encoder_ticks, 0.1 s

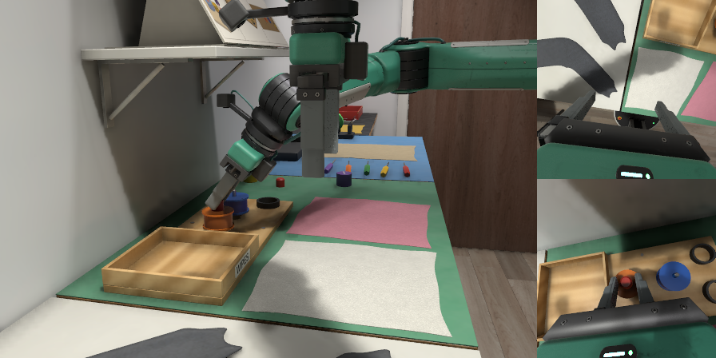R joints 90 14 -97 78 -124 69 73, 776 -11 78, 60 0 -80, -2 -100 -1, 32. L joints 107 49 -93 105 104 -97 57, 560 243 213, 0 0 -100, 0 -100 0, 110. Torso joints 512. Base. Camera 490 748 313, 24 -94 -24, -97 -24 -2
3075,2212,943,2933,638,2829,2882,32,3269,2602,994,3239,3227,944,2692,110,512,0,0,2048

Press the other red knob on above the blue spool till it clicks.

3092,2246,946,2993,644,2851,2897,35,3268,2602,993,3241,3226,946,2693,110,514,0,0,2048
